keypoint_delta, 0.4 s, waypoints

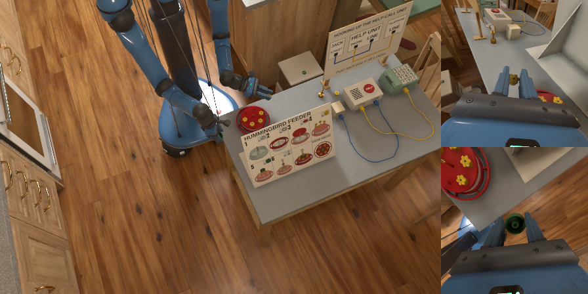R -118 1572 784, 27 96 -2, -5 0 -100, 43. L 124 1582 1000, 90 40 -20, -21 0 -98, 23. Base. Camera 1690, -7 91 42, 100 7 0

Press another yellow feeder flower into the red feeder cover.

R499500500502500490502500510 L436509462504500522494500477 B500500500
